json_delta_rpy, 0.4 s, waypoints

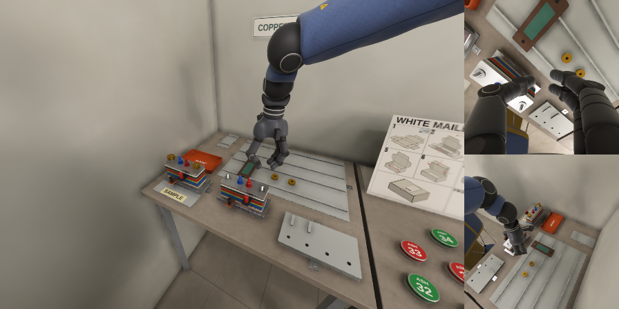R 612 -56 121, 0 1 -100, 37 -93 -1, 26, tips 0 -23 175, 15 25 177, -15 25 177. Base. Head 7 34. Camera 143 7 472, 82 10 -56, 12 -99 0

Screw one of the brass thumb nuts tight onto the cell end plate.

{"arm": {"position": {"x": 53.0, "y": -46.6, "z": -37.3}, "rotation": {"roll": -0.7, "pitch": 0.2, "yaw": -33.5}, "grip": 0.22, "thumb": {"thumb_x": 0.0, "thumb_y": -5.0, "thumb_z": 1.0}, "index": {"index_x": 0.0, "index_y": 3.0, "index_z": 1.0}, "middle": {"middle_x": 0.0, "middle_y": 2.0, "middle_z": 1.0}}, "base": {"forward": -0.2, "left": 0.1, "turn_left": 0.0}}
